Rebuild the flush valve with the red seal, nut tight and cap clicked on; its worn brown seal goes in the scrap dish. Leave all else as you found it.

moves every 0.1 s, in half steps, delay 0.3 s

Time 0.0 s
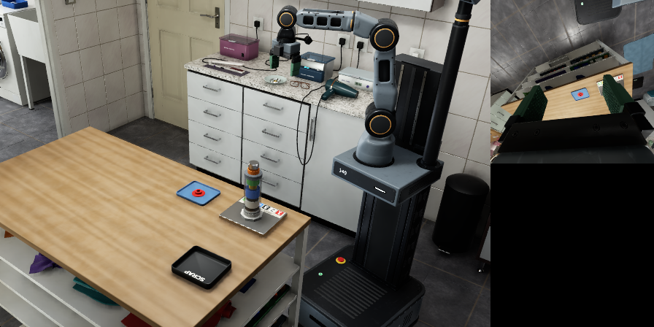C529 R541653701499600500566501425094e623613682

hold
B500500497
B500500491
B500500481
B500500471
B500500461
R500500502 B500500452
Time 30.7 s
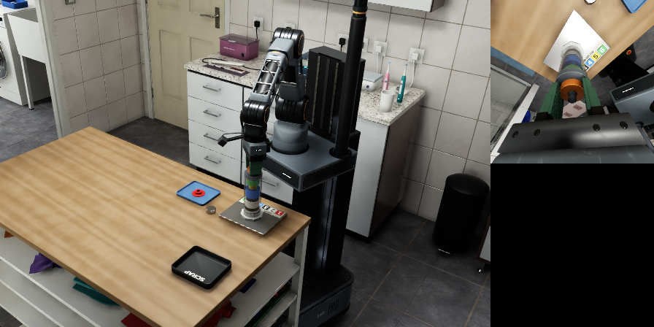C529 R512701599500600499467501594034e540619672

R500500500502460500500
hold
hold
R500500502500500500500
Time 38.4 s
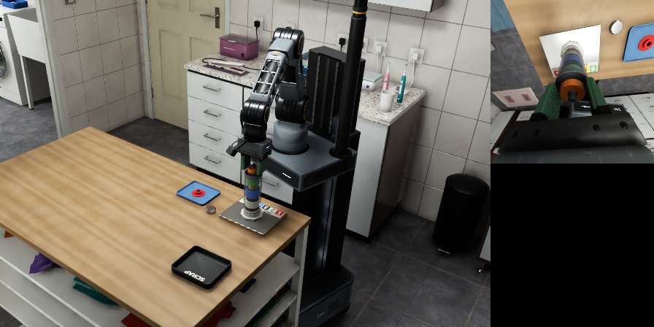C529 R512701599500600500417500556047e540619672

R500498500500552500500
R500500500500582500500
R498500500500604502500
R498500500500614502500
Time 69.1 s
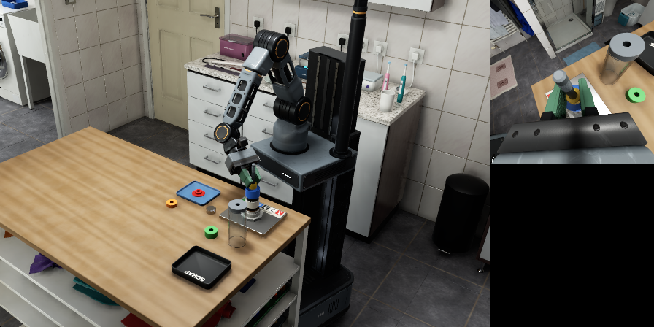C529 R513712597546550427416500446023e526622674

R500428500
R500422500
R500424500
R498442500
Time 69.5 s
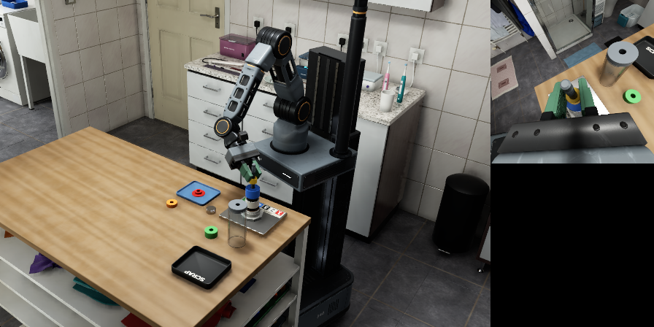C529 R513705597546550427416500446023e529620677

R498460498
R500478498
hold
R500500500
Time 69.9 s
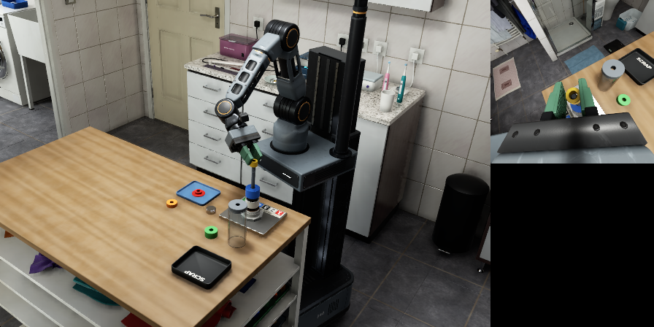C529 R513690597546551427416500446023e536616684

hold
hold
hold
R492494513
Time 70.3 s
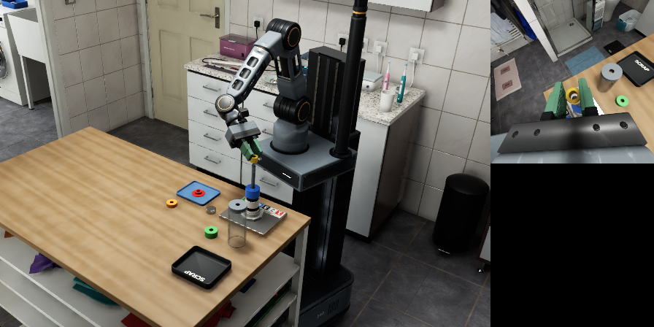C529 R513687597546550427416500446023e537615686

R484492526498502500500
R480500537
R479518539
R479542539
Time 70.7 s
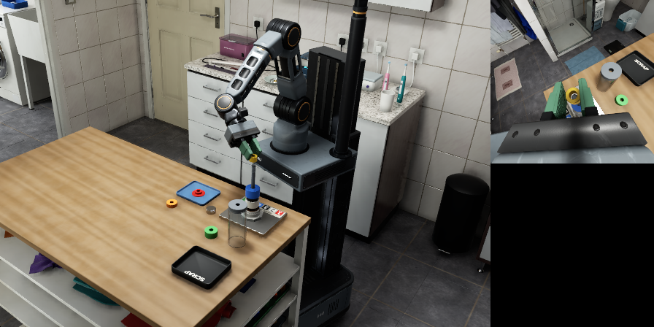C529 R512687598546550427416500446023e537615686

R481564541502502500500
R483580544
R483586544500502500500
R480590545
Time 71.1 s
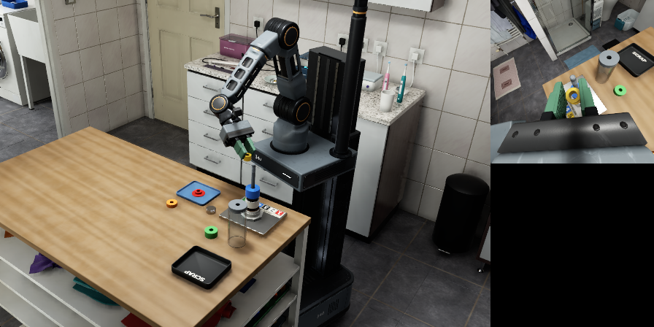C529 R508693607546550426415500447023e535615688

R480588547
R482588548502502500500
R482590548
R480588545
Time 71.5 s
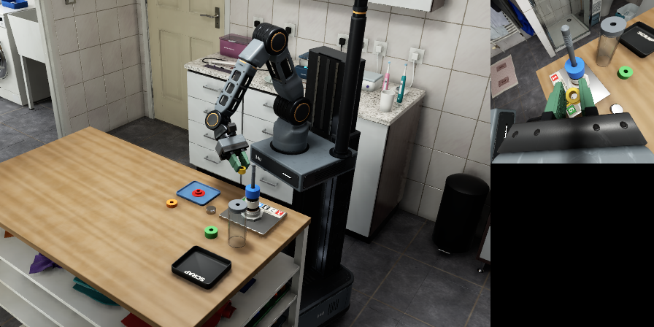C529 R503711616545549426414500448023e525619683

R481584541500502500500
R487574532
R493562521
R496546510
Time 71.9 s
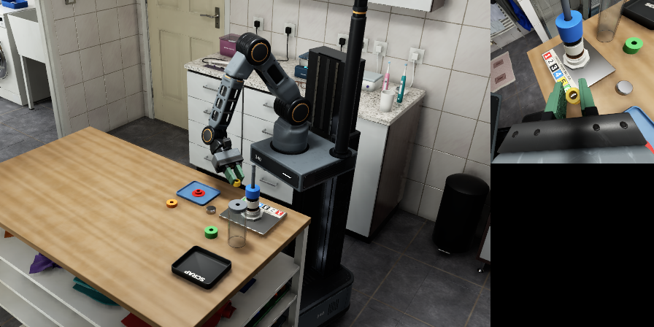C529 R499730626544550425414500449023e511627680

R500532502
R500520500
R500514500500500500523
R500506500
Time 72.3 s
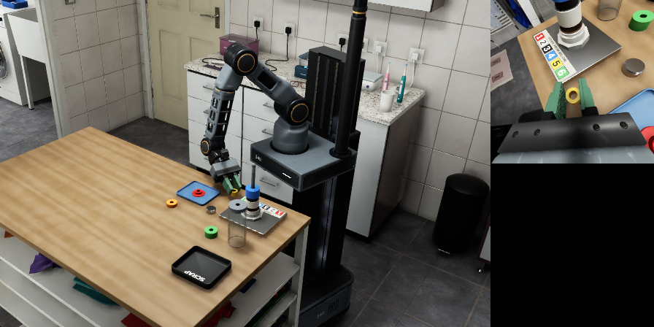C529 R497742629544550425413500450023e500636678

hold
hold
hold
hold
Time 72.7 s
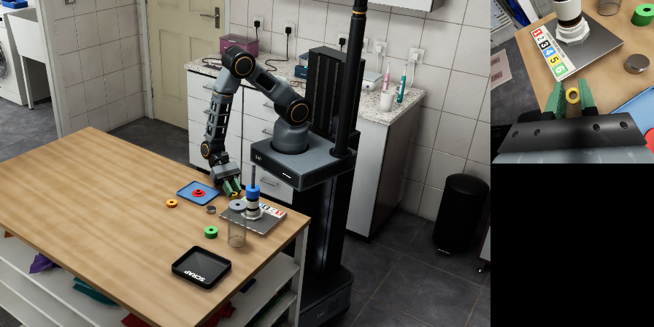C529 R497744629544550425413500450023e498639678

hold
hold
hold
hold
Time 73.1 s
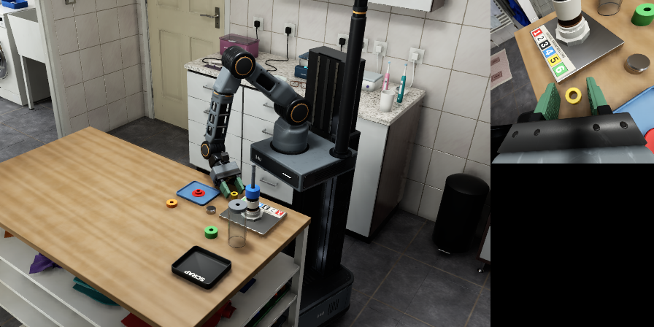C529 R498744629544550425413500450046e498639677

R501484496
R504466488500498500507
R513450472
R520444455500498500513
R524438441500498500500
R525432433500498500510
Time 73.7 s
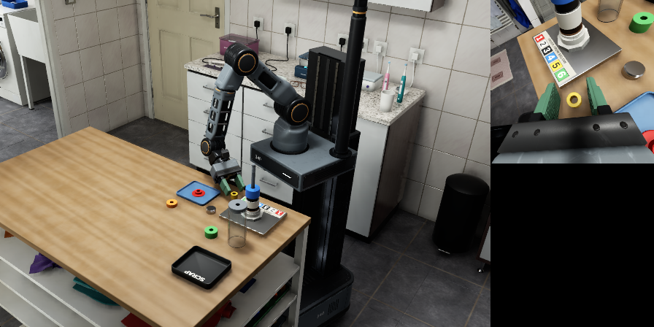C529 R498739628544550425414500449046e501636678

R525432433500498500500
R522438439500498500500
R518452454500498500500
R511468469
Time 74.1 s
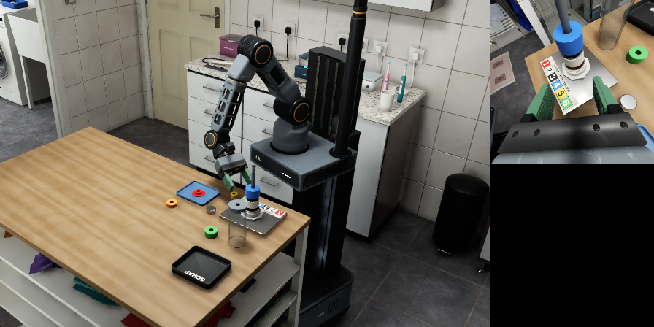C529 R504726615545550426415500448064e513628676

R505484485
hold
R500500500
hold
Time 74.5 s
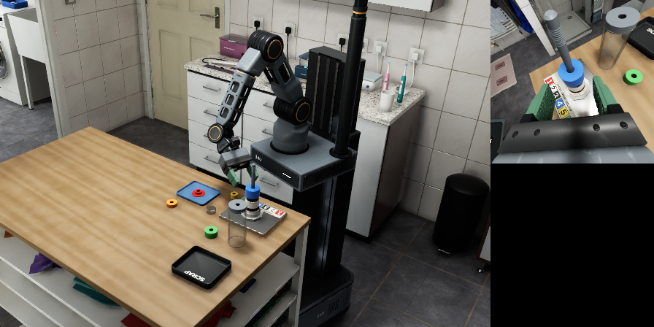C529 R507717606546550427415500447064e521623676

R502502498
R508504489
R514508478500498500500
R519510471
R520512467
